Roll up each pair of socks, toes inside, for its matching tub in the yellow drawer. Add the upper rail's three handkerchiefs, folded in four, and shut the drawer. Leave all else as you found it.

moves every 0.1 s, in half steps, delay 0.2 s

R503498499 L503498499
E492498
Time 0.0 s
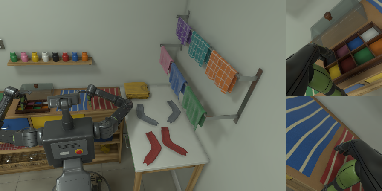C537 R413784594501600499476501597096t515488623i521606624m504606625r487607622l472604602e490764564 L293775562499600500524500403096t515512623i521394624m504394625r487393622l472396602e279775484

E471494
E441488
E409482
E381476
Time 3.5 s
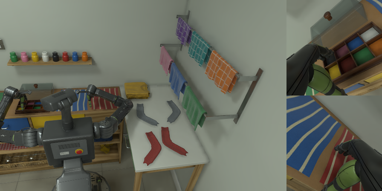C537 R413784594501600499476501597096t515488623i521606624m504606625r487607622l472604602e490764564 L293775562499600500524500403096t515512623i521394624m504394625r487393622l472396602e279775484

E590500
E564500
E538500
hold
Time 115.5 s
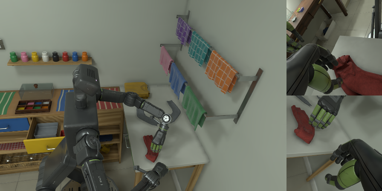C537 R546776430513597522550474582034t515522624i522571625m504571625r487572622l472574609e483715343 L544781483499600499548501588031t514476624i521430625m504430625r487430621l473428609e496727542

L487490486502502499500r500498500
L487492486502502499500t500502500i500498500m500498500r500498500l500498500
L490494489
L491496494
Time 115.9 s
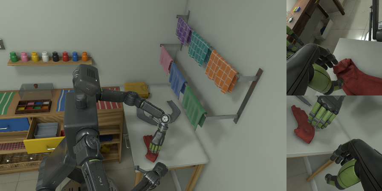C537 R546776430513597522550474582034t515522624i522571625m504571625r487572622l472574609e483715343 L542779481501600502550497587038t515479624i521427625m504427625r487427621l473425609e497726542

hold
hold
hold
L491500494500502498500i500501500m500501500
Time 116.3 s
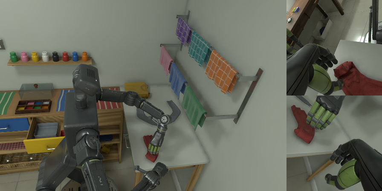C537 R546776430513597522550474582034t515522624i522571625m504571625r487572622l472574609e483715343 L541778479502600503550497586040t515480624i521426625m504426625r487425621l473423609e497726542

L485500484502504499500t500499500r500501500l500501500
L478502474502508499500t500495500i500503500m500502500e505494487
L473504469505508497500t500498500m500502500r500503500l500503500
L473510469505510495500t500494499i500504499m500502499l500502500
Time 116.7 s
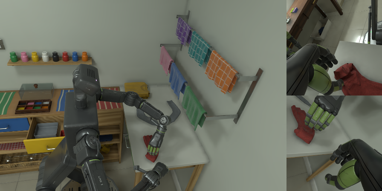C537 R546776430513597522550474583034t515522624i522571625m504571625r487572622l472574609e483715343 L539779477502600504552495585039t515480624i521427625m504426625r487426621l473424609e497726542

L474516471505510497500t500501500i500501500m500501500l500502500
L477524476503508497500t500497500i500502500m500501500
L482530483503506497500t501493499i500504500m500502500
L493536496t500501500i500499500m500501500
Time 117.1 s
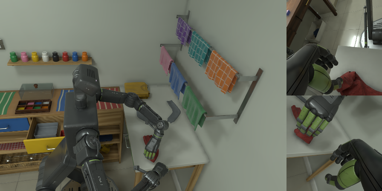C537 R546776430513597522550474582034t515522624i522571625m504571625r487572622l472574609e483715343 L534782470505600508558491581032t515476624i521430625m504428625r487428621l473426609e498726538

L502536507i500498500
L512526519t499505501
L518514529
L517510531
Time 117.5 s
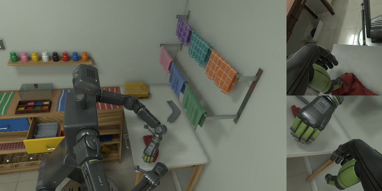C537 R546776430513597522550474583034t515522624i521571625m504571625r487572622l472574609e483715343 L533790469506599508559489580031t515476624i521430625m504430625r487428621l473427609e497730536

L515512524
L507512514
L501512504
L500508502
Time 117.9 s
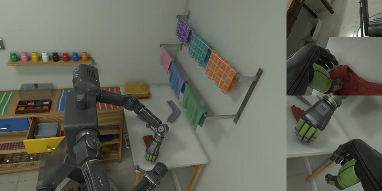C537 R546776430513597522550474583034t515522624i521571625m504571625r487572622l472574609e483715343 L537793475506599508559490580033t515477624i521429625m504430625r487428621l473427609e497731536

L498502501
hold
hold
hold
hold
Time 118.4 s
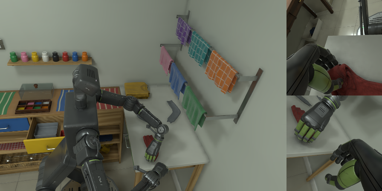C537 R546776430513597522550474582034t515522624i522571625m504571625r487572622l472574609e483715343 L537795475506599508559489580033t515477624i521429625m504430625r487428621l473427609e496732536

L498500501
hold
L498502501
hold
Lt501501500
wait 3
Lt500501501
hold
L498502501
hold
hold
Lt500494500i500504500m500505500r500504500l500504500
hold
Lt500494499i500504500m500505500r500505500l500505500
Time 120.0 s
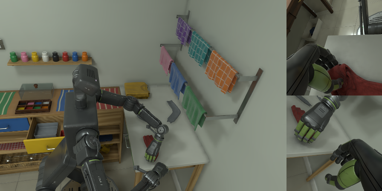C537 R546776430513597522550474582034t515522624i522571625m504571625r487572622l472574609e483715343 L537795475507599509559489580033t515477625i521429625m504430625r487429621l473427609e496732536

Lt500493499i500504500m500505500r500504500l500505500
L496500501i500504500m500505500r500504500l500505500
Li500505500m500505500r500504500l500506500
Lt500500499i500505500m500505500r500504500l500506500
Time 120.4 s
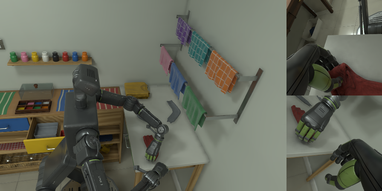C537 R546776430513597522550474583034t515522624i522571625m504571625r487572622l472574609e483715343 L538795475507599509559489580022t515473625i521435625m504437625r487435621l472433610e496732536

L498502501t500501500i500505500m500505500r500504500l500506500
Li500505500m500505500r500505500l500506500
Li500505500m500505500r500505500l500506500
Li500505500m500506500r500505500l500506500
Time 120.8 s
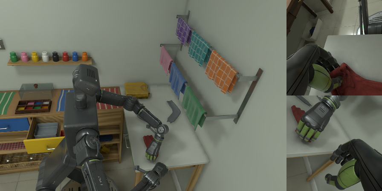C537 R546776430513597522550474582034t515522624i522571625m504571625r487572622l472574609e483715343 L537795475507599509559489580016t515473624i521441625m504443626r487440621l472441610e496732536

L498500501i500506500m500506500r500505500l500506500
Li500506500m500506500r500505500l500506499
Li500507499m500506499r500505500
Lt500493499i500504499m500503499r500506500
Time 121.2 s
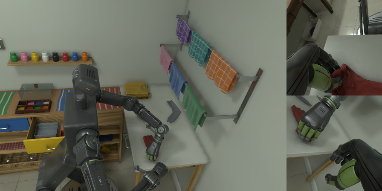C537 R546776430513597522550474582034t515522624i522571625m504571625r487572622l472574609e483715343 L537795475506599508559489580011t515473625i521446626m504449626r487446622l472448610e496732536

Lt501484496i499508497m501504497
Lt502476493i499510495m501506496
L498502501t503474492i498511495m501508496
hold
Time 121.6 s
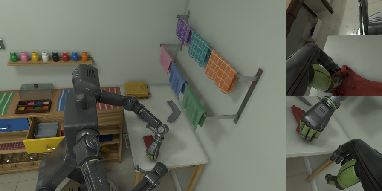C537 R546776430513597522550474582034t515522624i522571625m504571625r487572622l472574609e483715343 L537795475506599509559489580005t515472625i521452625m504451625r487452622l472451609e496732536

Lt503474492i499510496
hold
Lt503474492i500513495
hold
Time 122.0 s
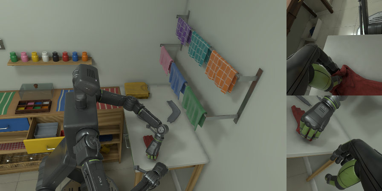C537 R546776430513597522550474583034t515522624i521571625m504571625r487572622l472574609e483715343 L537795475507599509559489580004t515470625i520451625m504452626r487453622l472451609e496732536

hold
L498494501498498501500t503474491
L499488504495496503500
L502480507490494506500
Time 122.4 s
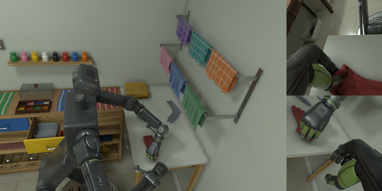C537 R546776430513597522550474583034t515522624i521571625m504571625r487572622l472574609e483715343 L537794475506599509559489580003t514470625i517451625m504452626r487453622l472451609e496732536

L504472509487492509500
L505472514485492511500
L506476516483492510500
L506482516485494511500
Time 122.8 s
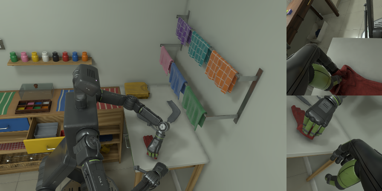C537 R546776430513597522550474582034t515522624i521571625m504571625r487572622l472574609e483715343 L538790476501600501556498583003t514469625i517451625m504452626r487453622l472451609e496732538

L507488514487496509500
L506492510488496505500
L502494507491496504500
L500496506
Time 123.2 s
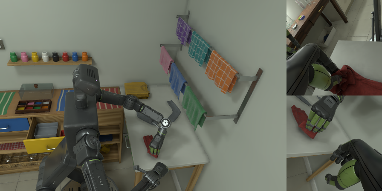C537 R546776430513597522550474583034t515522624i522571625m504571625r487572622l472574609e483715343 L540787479494599491552511585003t514469625i517450625m504452626r487453622l472451609e495732539

hold
hold
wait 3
L499496506498498501500
L500496510493494504500
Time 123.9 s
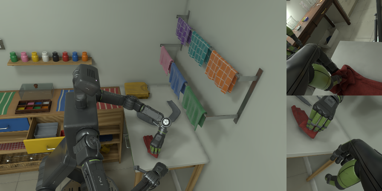C537 R546776430513597522550474582034t515522624i522571625m504571625r487572622l472574609e483715343 L541787479493599488550514585003t514469625i517450625m504452626r487453622l472451609e495733539

L500498516490488506500
L501498519488486507500
L501496519484486506500
L501496521484486506500
